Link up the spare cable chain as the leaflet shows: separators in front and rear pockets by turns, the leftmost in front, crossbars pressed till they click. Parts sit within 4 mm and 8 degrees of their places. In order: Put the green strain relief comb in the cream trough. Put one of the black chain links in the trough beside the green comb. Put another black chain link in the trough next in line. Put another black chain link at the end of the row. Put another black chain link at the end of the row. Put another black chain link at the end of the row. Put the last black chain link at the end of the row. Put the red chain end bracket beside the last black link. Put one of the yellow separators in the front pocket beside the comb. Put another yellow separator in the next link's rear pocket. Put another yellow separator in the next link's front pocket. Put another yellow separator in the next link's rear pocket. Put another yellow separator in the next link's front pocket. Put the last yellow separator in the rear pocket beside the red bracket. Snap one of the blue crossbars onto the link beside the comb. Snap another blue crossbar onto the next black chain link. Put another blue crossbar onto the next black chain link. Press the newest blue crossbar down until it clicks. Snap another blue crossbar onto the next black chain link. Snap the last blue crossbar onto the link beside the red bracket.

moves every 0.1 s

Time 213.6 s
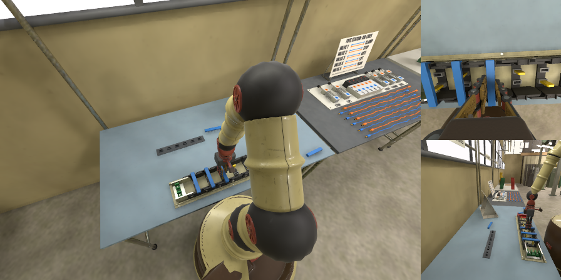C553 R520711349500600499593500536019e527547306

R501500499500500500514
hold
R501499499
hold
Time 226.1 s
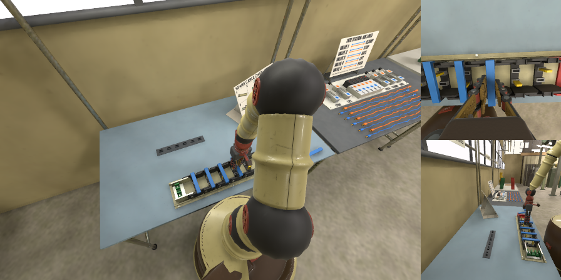C554 R538707356500600500593500537019e536547306

R500504499
R500505499
R500505499
R500504499
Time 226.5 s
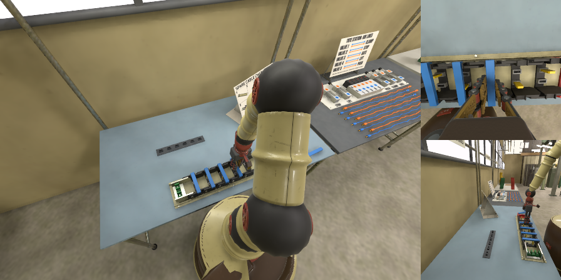C554 R539710356499600500593501537019e536548307

R500504498
R500504498
R500505499
R500505499
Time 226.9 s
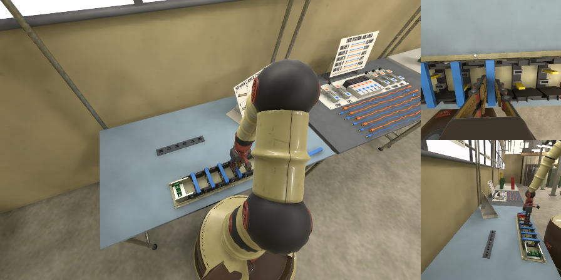C554 R538712356499600500593501537019e536549309

R500506499
R500507499
hold
hold
R500503499
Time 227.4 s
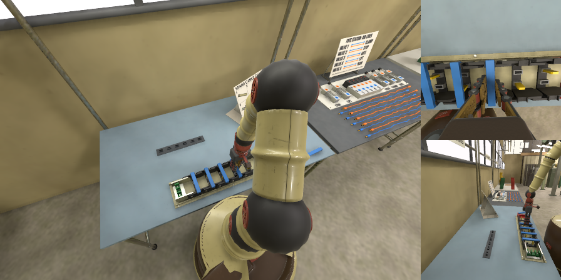C553 R538712357499600501593500536019e536549311

R500500499500500500514
R500499499
hold
hold
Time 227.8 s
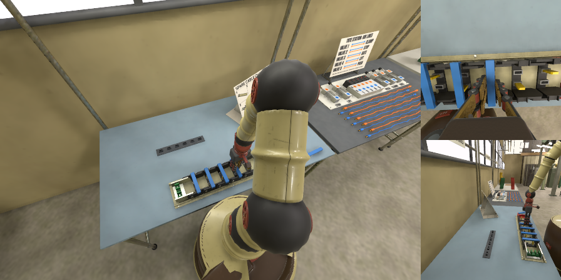C554 R538712356500600501593500536023e536549309

hold
hold
R500496499
R500487499
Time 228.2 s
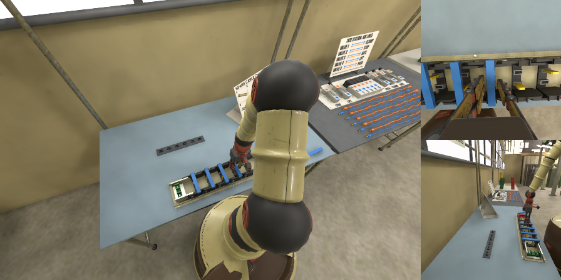C554 R538712356499600501593500536033e536549309

R504477500500500500505
R520473504500503500500
R539476508500507500500
R555484514500512500500
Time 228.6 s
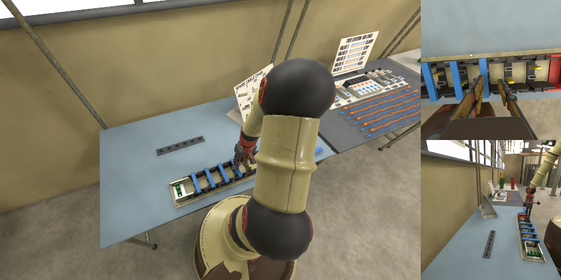C554 R544704357499600501594500534035e539545303

R564492517499517500500
R568498518499521499500
R568500517499523499500
R568500516500525498500
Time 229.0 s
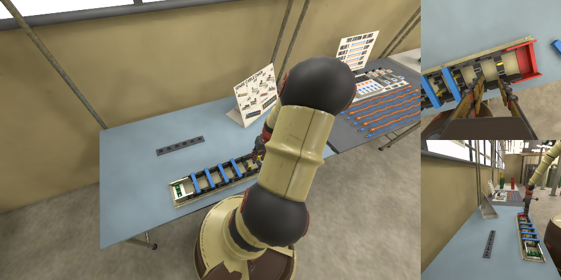C554 R568701364498600500599502511038e549547308

R567500516500526498500
R567500516500528498500
R568499517500529498500
R568500517500529498500
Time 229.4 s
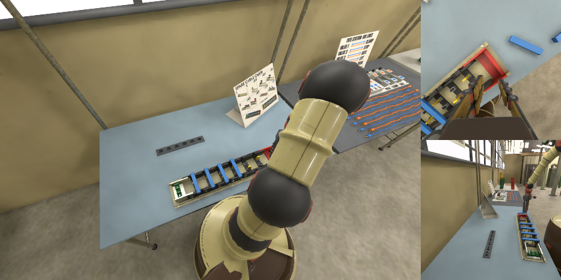C554 R598701372499600500595501470038e563553314

R568500517500528499500
R568500516500528499500
R568500516500528499500
R567500516500526498500
